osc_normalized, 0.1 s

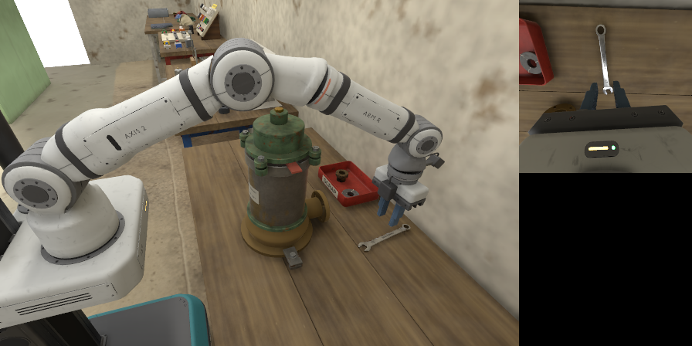R 761 -113 91, 0 1 -100, 15 -99 -1, 28. Base. Camera 328 -515 582, 21 79 -58, 96 -26 -2

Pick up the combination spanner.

[0.008, 0.002, -0.097, 0.000, 0.001, 0.018, 0.49, 0.000, 0.000, 0.000]
